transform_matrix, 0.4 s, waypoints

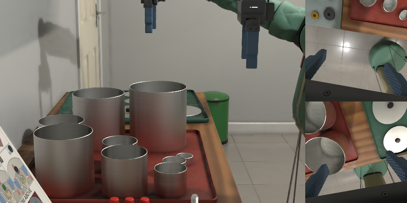R 635 85 332, 0 0 -100, 0 -100 0, 110. L 383 568 316, 0 0 -100, 0 -100 0, 110. Base. Camera 482 1629 479, 9 -97 -24, -100 -9 0
right matrix: 1.000 0.000 -0.002 0.635 0.000 -1.000 -0.002 0.085 -0.002 0.002 -1.000 0.332; gripper: 0.110
left matrix: 1.000 0.000 -0.002 0.383 0.000 -1.000 -0.002 0.568 -0.002 0.002 -1.000 0.316; gripper: 0.110
base: 0.000 0.000 0.000

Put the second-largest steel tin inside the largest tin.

right matrix: 1.000 0.000 -0.001 0.635 0.000 -1.000 -0.001 0.085 -0.001 0.001 -1.000 0.332
left matrix: 1.000 0.000 -0.001 0.383 0.000 -1.000 -0.001 0.568 -0.001 0.001 -1.000 0.316
base: -0.002 0.081 0.000
